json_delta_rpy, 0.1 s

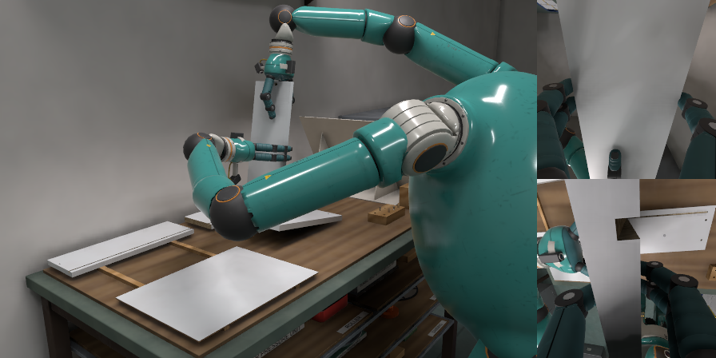R 519 113 347, -2 18 -98, 10 -98 -18, 5, tips 0 -11 144, 12 12 146, -12 12 146. L 529 137 253, 12 -98 -17, 99 12 1, 115, tips 0 68 145, 12 -64 147, -12 -64 147. Base. Camera -387 979 480, 71 -66 -24, -68 -73 -3

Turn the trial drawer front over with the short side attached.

{"right": {"grip": 0.00, "thumb": {"thumb_x": 0.0, "thumb_y": -1.0, "thumb_z": 1.0}}, "left": {"grip": 0.71, "thumb": {"thumb_x": 0.0, "thumb_y": -15.4, "thumb_z": 1.4}, "index": {"index_x": 0.0, "index_y": 11.3, "index_z": 1.8}, "middle": {"middle_x": 0.0, "middle_y": 10.8, "middle_z": 1.4}}}
